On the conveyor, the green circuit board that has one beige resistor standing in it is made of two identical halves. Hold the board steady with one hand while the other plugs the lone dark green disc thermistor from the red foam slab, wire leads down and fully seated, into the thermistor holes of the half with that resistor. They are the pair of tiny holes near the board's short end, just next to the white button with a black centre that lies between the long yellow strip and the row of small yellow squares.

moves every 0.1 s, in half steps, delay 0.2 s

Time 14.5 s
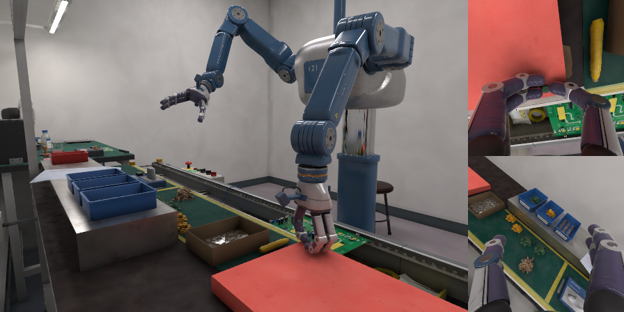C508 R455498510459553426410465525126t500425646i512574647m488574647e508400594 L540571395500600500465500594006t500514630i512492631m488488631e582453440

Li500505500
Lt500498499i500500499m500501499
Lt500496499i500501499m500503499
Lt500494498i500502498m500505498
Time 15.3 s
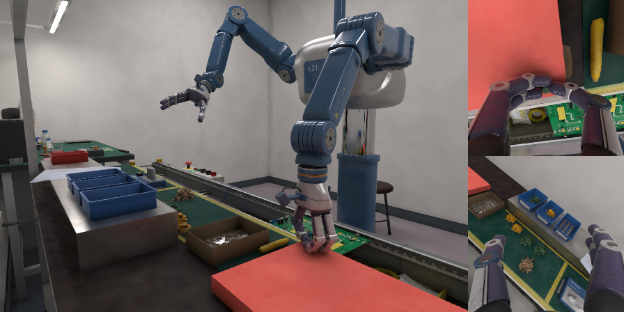C508 R455498510459553426410465525126t500425646i512574647m488574647e508400594 L540571395500600500465500594002t500512629i512499629m488488631e582453440

hold
Lt500494497
hold
hold
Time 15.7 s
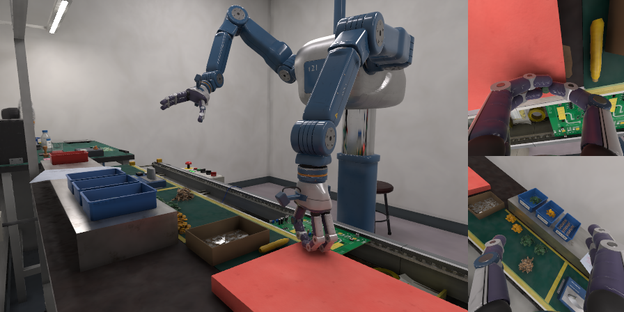C508 R455498510459553426410465525126t500425646i512574647m488574647e508400594 L540571395500600500465500594001t500512629i512500629m488488631e582453440

L513496508
L513488508
L512476507
L509466506
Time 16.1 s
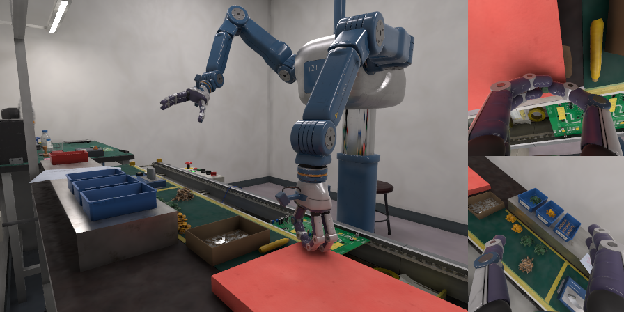C508 R455498510459553426410465525126t500425646i512574647m488574647e508400594 L540570395500600500465500594001t500512629i512500629m488487632e582451439

L508454504500500500500
L510450508
L512466507
hold
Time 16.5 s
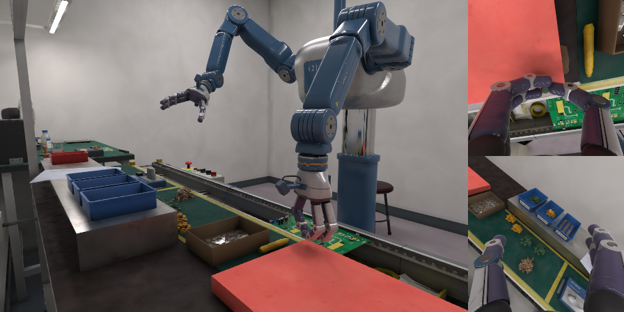C508 R455498510459553426410465525126t500425646i512574647m488574647e508400594 L540562395499600500466500594001t500512629i512500629m488487632e583443439

hold
hold
hold
L505496504
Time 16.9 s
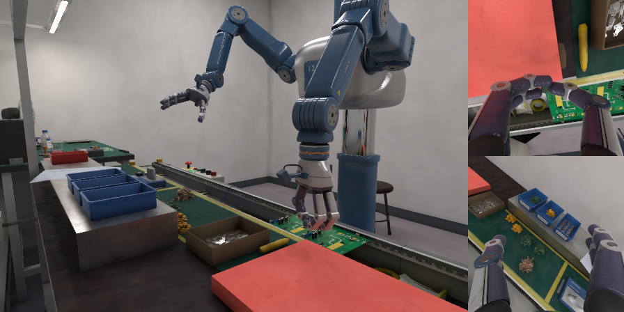C508 R455498510459553426410465525126t500425646i512574647m488574647e508400594 L540560395500600500465500594001t500512629i512500629m488487632e584442439

hold
L504496502
hold
hold
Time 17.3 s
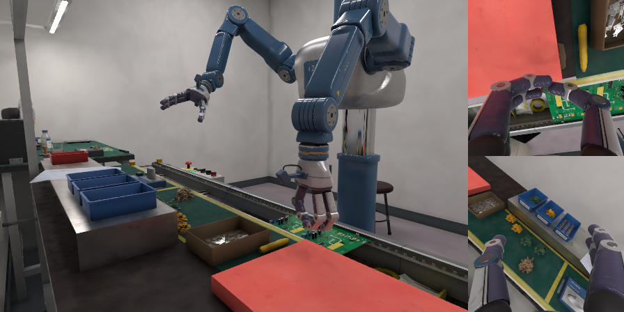C508 R455498510459553426410465525126t500425646i512574647m488574647e508400594 L540560396500600500465500594001t500512629i512500629m488487632e584442439

L507496503
hold
Li500500501m500507496
Li500495503
hold
Li500495503
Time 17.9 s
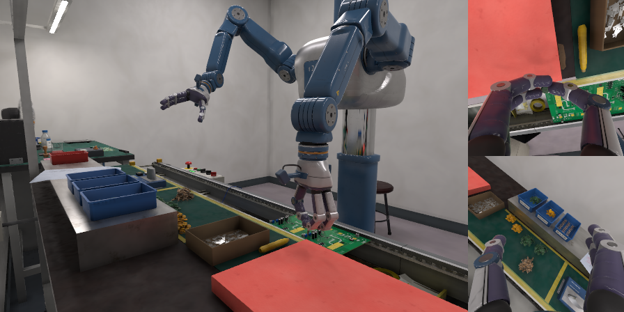C508 R455498510459553426410465525126t500425646i512574647m488574647e508400594 L540560396500600500466500594001t500512629i512500629m488487632e584442439

Li500495503
Li500495503
Li500495503
Li500494503m500507497
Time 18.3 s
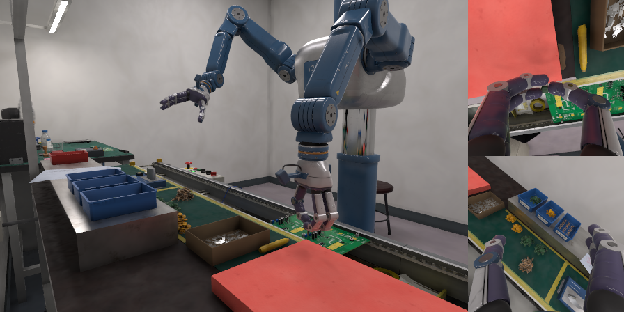C508 R455498510459553426410465525126t500425646i512574647m488574647e508400594 L540560396500600500465500594004t500511629i512494633m488487632e584442439

Li500494503
Li500494503
hold
hold
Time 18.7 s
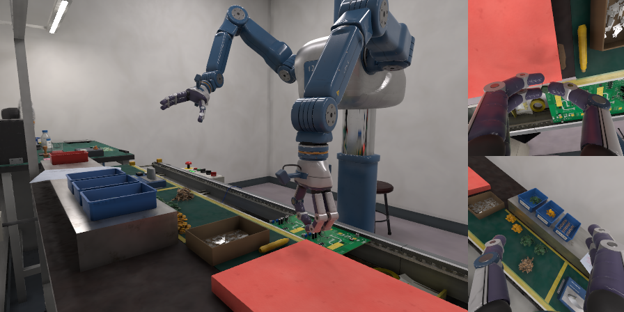C508 R455498510459553426410465525126t500425646i512574647m488574647e508400594 L540560396500600500465500594007t500511629i512488636m488487632e584442439

hold
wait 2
L507496500
hold
hold
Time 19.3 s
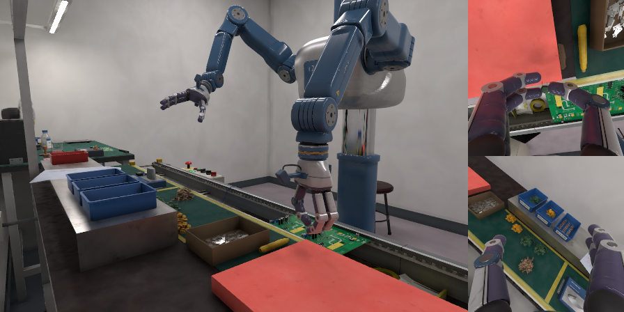C508 R455498510459553426410465525126t500425646i512574647m488574647e508400594 L540560395500600500466500594008t500511630i512485638m488487632e584442439

L507498503
R505498504 L506496506
R507500493499494503500 L498488518501506502500
R509504477502488506500 L488480532506514506500
R515508461502480506500 L480476549512522507500
